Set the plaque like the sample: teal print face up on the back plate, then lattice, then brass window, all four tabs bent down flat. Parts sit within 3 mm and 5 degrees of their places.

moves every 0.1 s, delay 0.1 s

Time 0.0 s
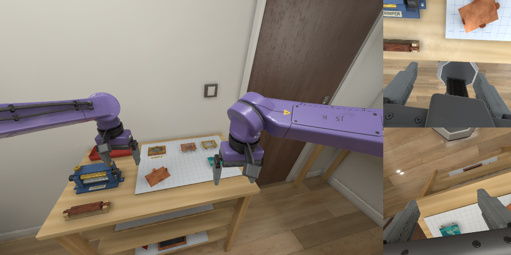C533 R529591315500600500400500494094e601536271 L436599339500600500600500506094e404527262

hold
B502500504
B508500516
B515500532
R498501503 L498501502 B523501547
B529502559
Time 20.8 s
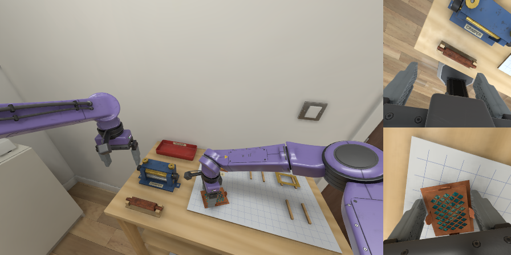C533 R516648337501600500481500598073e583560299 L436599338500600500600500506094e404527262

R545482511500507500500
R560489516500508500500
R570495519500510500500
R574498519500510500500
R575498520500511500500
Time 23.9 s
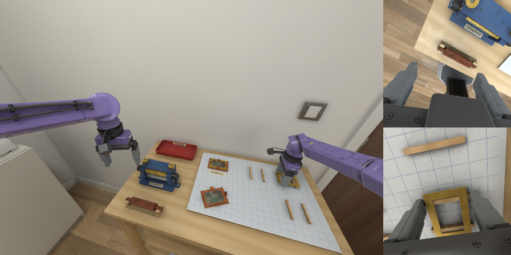C533 R610650362500600500527500596073e612569282 L436599339500600500600500506094e404527262

R500501500500500500497
hold
R500501500500500500497
hold
R500501500500500500497
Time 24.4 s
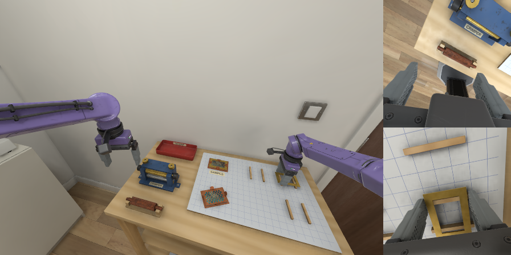C533 R610650362500600500527500596068e612569282 L436599339500600500600500506094e404527262

hold
R500501500500500500497
hold
R500501500500500500497
R500501500500500500497
R500501500500500500497
R500501500500500500497
R500501500500500500497
R500501500500500500497
R500501500500500500497
R500499500500500500497
R499491500500500500497
R495481499500499500497
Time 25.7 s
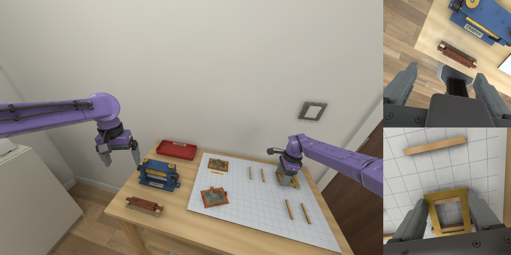C533 R610650362500600500527500596065e612569282 L436599339500600500600500506094e404527262

R479477494500497500497
R461480489499495501497
R444488484498492501497
R434495482498491502497
R429499481498490502497
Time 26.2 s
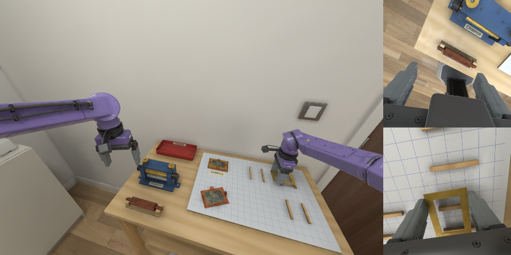C533 R598643359499600499522501598065e613565280 L436599339500600500600500506094e404527263

R428500480498490502497
R427501480498490502497
R427501479498490502497
R427501479498490502497
R427501480498490502497
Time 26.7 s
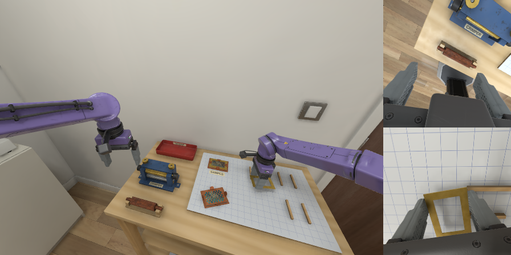C533 R570644351498600497509504600065e609562282 L436599339500600500600500506094e404527262

R427502480498490502497
R427501480498490502497
R427502479498489502500
R428501480498489502500e464493522
R429501480498490502500e462496522
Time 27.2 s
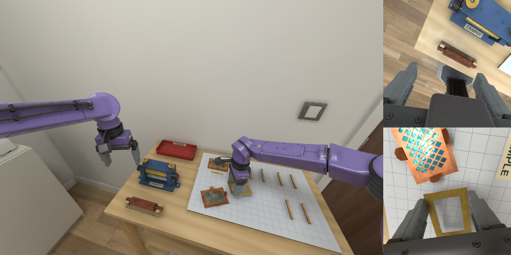C533 R542644344496600494495506600065e600560290 L436599338500600500600500506094e404527262

R432501481498491502500
R441501483498492501500
R453501487499493501500
R470501491
hold
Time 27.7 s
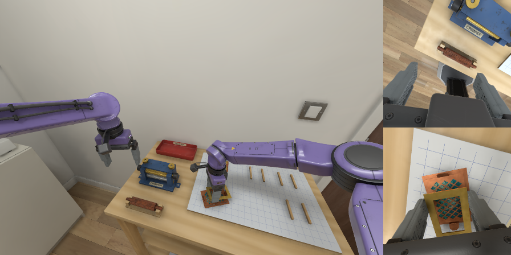C533 R519645337496599491483509598065e586559297 L436599338500600500600500506094e405527262

R494500498
hold
hold
hold
R499504500
R499508499
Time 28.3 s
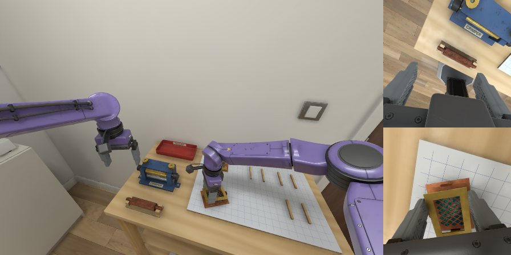C533 R516645337496599491482508598065e584559299 L436599338500600500600500506094e404527262

R500511499
R500512499
R500509500
R500506501
R502503502
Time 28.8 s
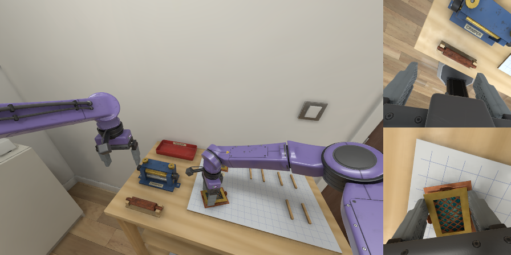C533 R516648336496599491482509598065e583561299 L436599338500600500600500506094e404527262

R503502503
R503503503503500499500
R502505502506500497500
R500506500508500496500
R499505499508500497500
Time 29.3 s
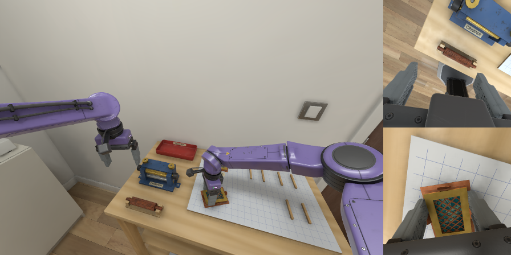C533 R517650337497600494482505598065e583561299 L436599339500600500600500506094e404527262

hold
R499502499503500499510
R500501499501500500508
hold
hold
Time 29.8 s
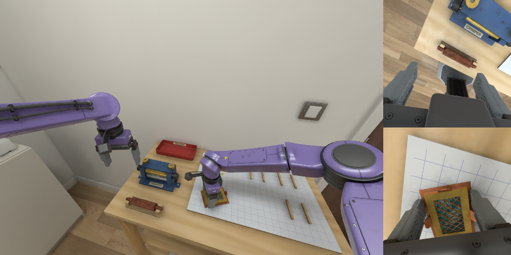C533 R516651337500600500482500598073e582560299 L436599338500600500600500506094e404527262

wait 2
R500486500500500499500
R501474501
R507472506
R514481510501501500495
R518494513505501501500
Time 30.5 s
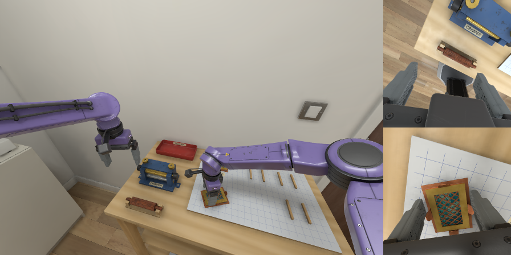C533 R517646337500600500482500598073e583557298 L436599338500600500600500506094e404527262

R518503514510501501500
R513510509512500502500
R507515505511499502500
R502519501506499501500
R501521500502500500500
